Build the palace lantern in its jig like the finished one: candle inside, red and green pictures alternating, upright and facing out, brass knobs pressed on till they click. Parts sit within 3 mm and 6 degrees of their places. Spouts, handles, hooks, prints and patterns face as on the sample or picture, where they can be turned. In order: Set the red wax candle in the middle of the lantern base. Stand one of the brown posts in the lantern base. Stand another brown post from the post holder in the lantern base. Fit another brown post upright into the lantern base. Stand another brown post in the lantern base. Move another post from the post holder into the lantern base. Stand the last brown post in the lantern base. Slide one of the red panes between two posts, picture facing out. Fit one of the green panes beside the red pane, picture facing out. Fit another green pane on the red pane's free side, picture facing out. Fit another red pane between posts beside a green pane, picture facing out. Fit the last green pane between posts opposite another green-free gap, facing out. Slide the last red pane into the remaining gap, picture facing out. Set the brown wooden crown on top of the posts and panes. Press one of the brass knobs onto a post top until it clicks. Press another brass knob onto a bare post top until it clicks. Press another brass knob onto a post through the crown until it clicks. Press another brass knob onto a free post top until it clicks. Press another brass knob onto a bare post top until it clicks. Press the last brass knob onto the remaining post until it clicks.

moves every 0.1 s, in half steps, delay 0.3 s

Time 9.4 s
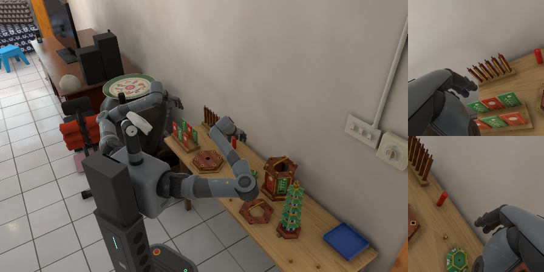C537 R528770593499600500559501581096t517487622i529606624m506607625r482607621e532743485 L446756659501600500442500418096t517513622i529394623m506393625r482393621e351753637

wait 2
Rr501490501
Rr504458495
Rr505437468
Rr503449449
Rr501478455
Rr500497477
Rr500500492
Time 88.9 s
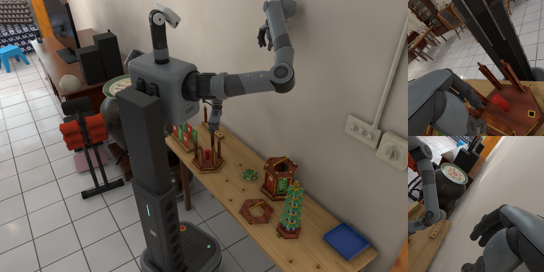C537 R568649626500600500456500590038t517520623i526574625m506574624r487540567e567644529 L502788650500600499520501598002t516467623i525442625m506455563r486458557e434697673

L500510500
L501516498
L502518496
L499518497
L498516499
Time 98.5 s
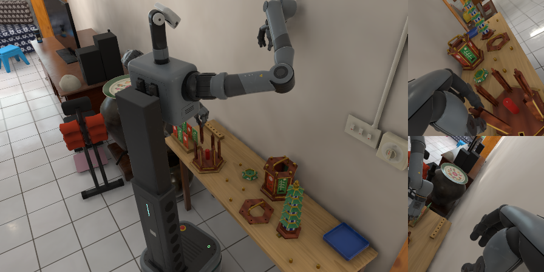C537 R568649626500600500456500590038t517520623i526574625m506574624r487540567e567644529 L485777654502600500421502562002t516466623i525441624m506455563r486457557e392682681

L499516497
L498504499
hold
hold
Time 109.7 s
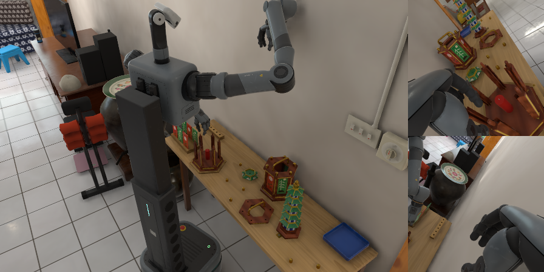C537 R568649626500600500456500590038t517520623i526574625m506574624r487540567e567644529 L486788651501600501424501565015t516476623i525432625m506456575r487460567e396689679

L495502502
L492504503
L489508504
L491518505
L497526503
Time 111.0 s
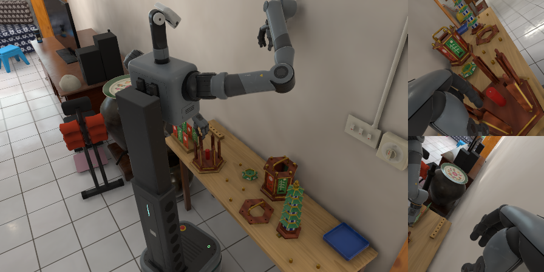C537 R568649626500600500456500590038t517520623i526574625m506574624r487540567e567644529 L484796652501600501424501565014t517475623i525432625m506456575r487460567e398693678

Lt500496500i500505500
hold
Lt500496500i500505500
Lt500496500i500505500
Li500505500
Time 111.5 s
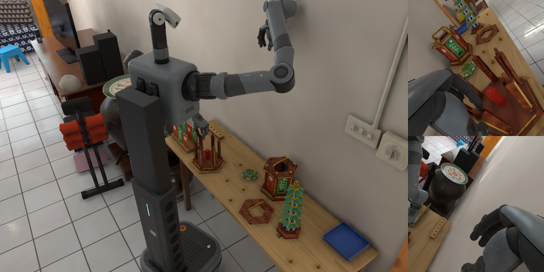C537 R568649626500600500456500590038t517520623i526574625m506574624r487540567e567644529 L484797652501600501424501565012t517474623i525434625m506456575r487460567e398693677

Lt500499500i500501500
Lt501497499i500505498m500500499r500500499
Lt501491497i499509496m500500497r500500497
Lt501487496i499514495
Lt502487496m500500497r500500497
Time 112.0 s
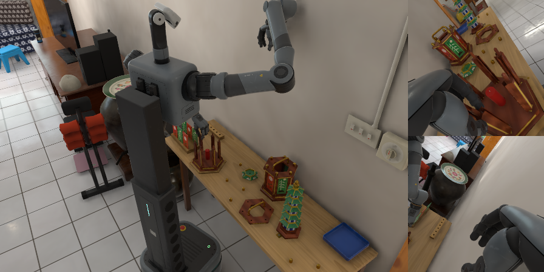C537 R568649626500600500456500590038t517520623i526574625m506574624r487540567e567644529 L484797652501600501424501565006t517470624i525439625m506456575r487460567e398693677

Lm500500497r500500497
Lt502490498i499509497m500500497r500500497
Lt502495499i499504499m500500497r500500497
Lm500500497r500500497
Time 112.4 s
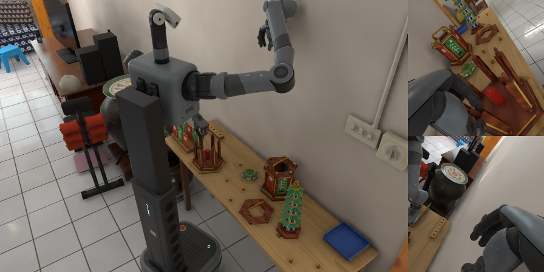C537 R568649626500600500456500590038t517520623i526574625m506574624r487540567e567644529 L484797652501600501424501565003t516468623i525442624m506456571r487460563e398693677

Lt502494498i499505498m500500497
Lt502489497i499510496m500500497r500499498
L500502496t503487496i499513495
L500506496t503486496i499513495m500499498r500499499
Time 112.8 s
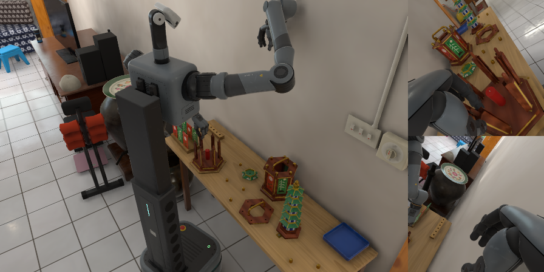C537 R568649626500600500456500590038t517520623i526574625m506574624r487540567e567644529 L484797652502600501424501565003t516468623i525441625m506456568r487460560e398693677

L499512497r500499499
L498516499t504484495i499515494
L496516500t504481494i498518493r500499499
L496514500t505478492i498520491
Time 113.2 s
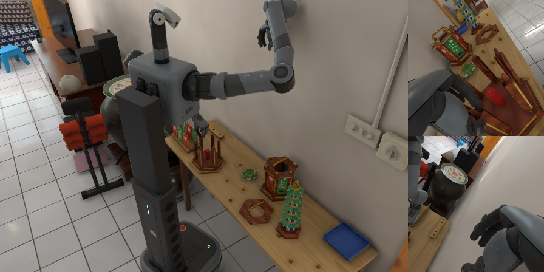C537 R568649626500600500456500590038t517520623i526574625m506574624r487540567e567644529 L484798651502600501424501565002t516468623i525442624m506456564r487459558e398694677

Lt505475490i498523489
Lt506472488i498525487m500500499
Lt507470487i498527485
Lt506474489i498525487
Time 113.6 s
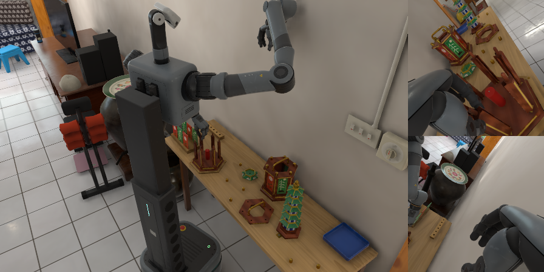C537 R568649626500600500456500590038t517520623i526574625m506574624r487540567e567644529 L485798651502600501424501565002t515467623i524443624m506455564r486457557e399694677

L496508500t503488496i499512495
L496502500t500501500i500499500m500500501
L496500500t500501500
Lt500501500i500499500
L497490501t500502500i500499500
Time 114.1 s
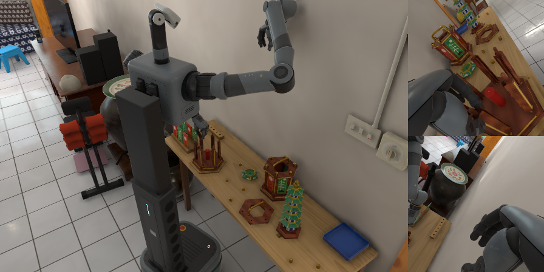C537 R568649626500600500456500590038t517520623i526574625m506574624r487540567e567644529 L484798651502600501424501565002t514467622i524443624m506455563r486457557e399694677

L500476500t500503500i500497500
L500454500t500504500i500497500
L500438500t501502500i501496500m500500501r500500501
L500440500m500501505r500501505
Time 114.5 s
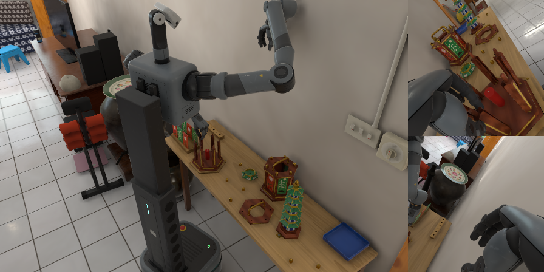C537 R568649626500600500456500590038t517520623i526574625m506574624r487540567e567644529 L484797651501600501424501565006t514470623i525440624m506455564r486457557e398694677

L500456500t502501501i500497501m500500506r500502506
L500476500m500500506r500502507
L500490500m500500506r500501505
hold
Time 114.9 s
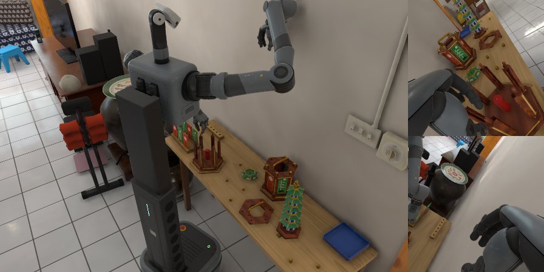C537 R568649626500600500456500590038t517520623i526574625m506574624r487540567e567644529 L484786651502600501424500565010t515472623i525436624m506456566r487458558e394688679

Lr500500502
Lm500500501
hold
hold
L500502500
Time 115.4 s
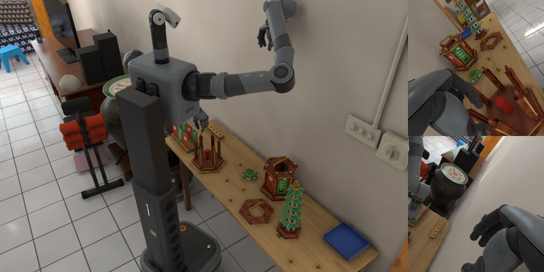C537 R568649626500600500456500590038t517520623i526574625m506574624r487540567e567644529 L484783651501600501424501565012t516474624i525434625m506456574r487460566e393686680

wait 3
Lt501502500i500496500m500500502
Lt500512502i501485502m500498516
Lt500526501i502475501m500480538
Lt500533499i503468498m500456545
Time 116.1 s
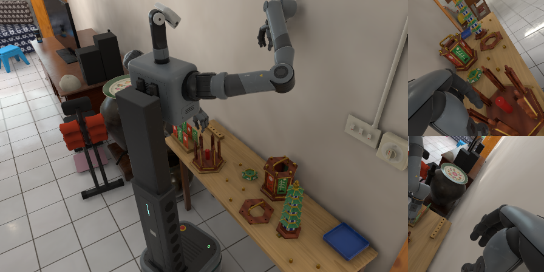C537 R568649626500600500456500590038t517520623i526574625m506574624r487540567e567644529 L484783651501600501424501565012t516474624i525434625m506456575r487460567e393686680

Lt501527497m500447531
Li501486497m500457512
Lm500476501
hold
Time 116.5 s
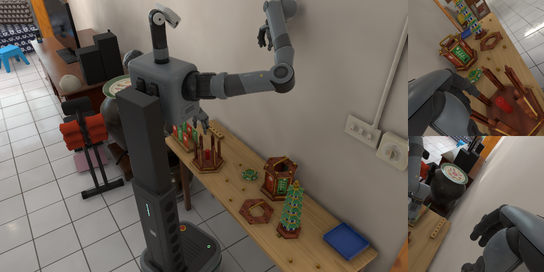C537 R568649626500600500456500590038t517520623i526574625m506574624r487540567e567644529 L484783651501600501424501565058t516497625i528408627m506438613r487460567e393686680

hold
Lt500501500
hold
Lt500499500i500501500m500501500
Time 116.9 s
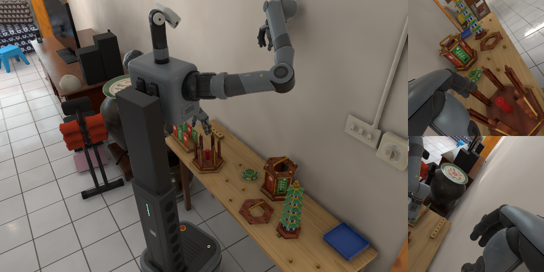C537 R568649626500600500456500590038t517520623i526574625m506574624r487540567e567644529 L484783651501600501424501565096t517512622i529394624m506393625r487460567e393686680

L490498508500492500500t500494502i499506501m500506500
L476494524500482500500t500488502i499511501m500512500
L454494548501464498500t500486502i499514501m500511500
L436496570501448498500t500490500i499512500m500511500
L421498583499438497500t500492499i499511500m500512500
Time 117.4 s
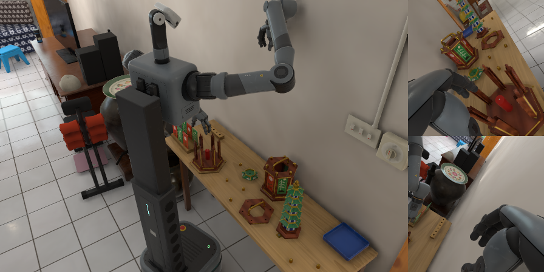C537 R568649626500600500456500590038t517520623i526574625m506574624r487540567e567644529 L483783653501600501422500562095t517509623i529399624m506397625r487460567e392686679

L419498588499434497500t499492499i499511500m500512500
L418502590499432497500t499489500i499511500m500512500
L420506589501434498500t500488500i499511500m500512500
L425512585501436498500t500489500i499512500m500512500
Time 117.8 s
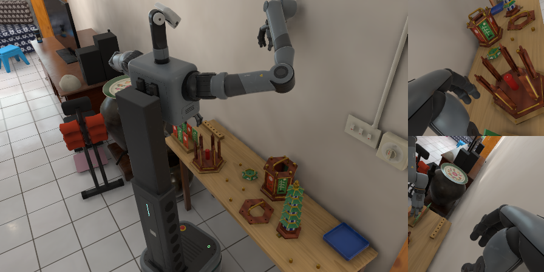C537 R568649626500600500456500590038t517520623i526574625m506574624r487540567e567644529 L468782668502600501404502527065t517495624i527415625m506413625r487460567e376682673

L429518580501440498500t500490500i499511500m500513500
L434530573501446498500t500491500i499506500m500506500
L443540564501454498500
L457552547500466500500t501492498i499506498m500505498r500500499
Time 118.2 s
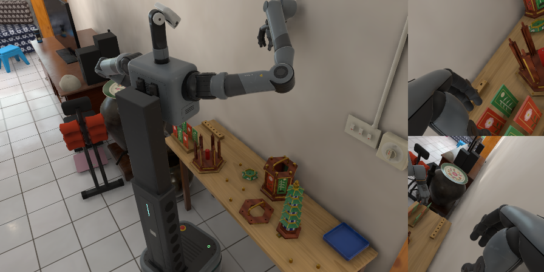C537 R568649626500600500456500590038t517520623i526574625m506574624r487540567e567644529 L452783687503600502402503479037t517482624i526429625m506428625r487460567e360683659

L473558532500476500500t500498500i500501500m500502500r500501500
L486552516502486501500t500496499i500503499m500502499r500500499
L496538505t501486496i499507498m500506498r500500498
L500520500t500499500i500499500m500500501r500499500
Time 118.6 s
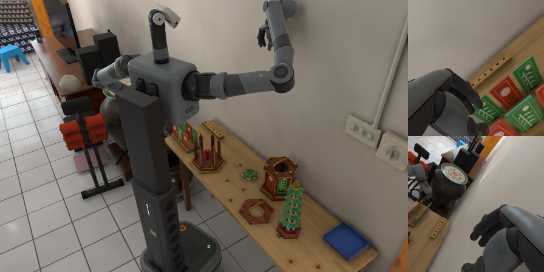C537 R568649626500600500456500590038t517520623i526574625m506574624r487540567e567644529 L441791698504600502412504453023t517474623i525435625m506433624r487460567e356694647

L501508498t500495499i500502500m500503499r500499500
Lt499507502i500495501m500497501r500500502
Li500497501
Lm500497501
